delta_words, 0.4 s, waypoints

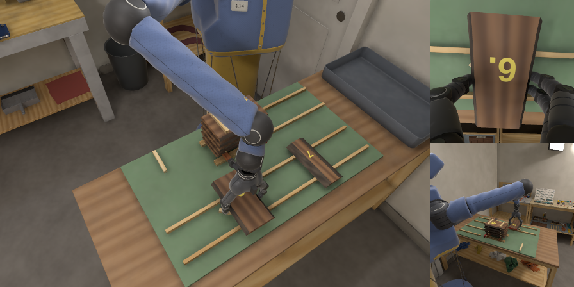R 103 965 483, 1 100 1, 85 -1 53, 112, tips 0 -71 177, 15 64 178, -15 64 178. Base. Camera 1032, 1 80 60, 100 -1 0

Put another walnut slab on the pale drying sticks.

R left 6 up 137 away 80 cw 24 close 15t500521501i500482500m500484500 B500500500
